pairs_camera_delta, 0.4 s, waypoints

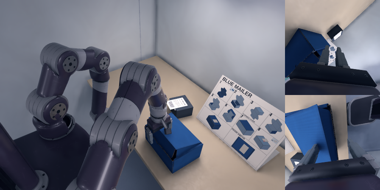R 80 186 965, 9 73 68, -84 42 -34, 94. L -31 97 1091, 78 1 63, -1 -100 4, 24. Base. Camera 951, -3 -75 -66

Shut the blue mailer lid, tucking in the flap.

R: position x=-1 y=+1 z=+2 rotation rx=+0.1 ry=+0.1 rz=+0.2 | L: position x=+0 y=+0 z=+0 | base forward=+1 left=+0 turn_left=+0.0
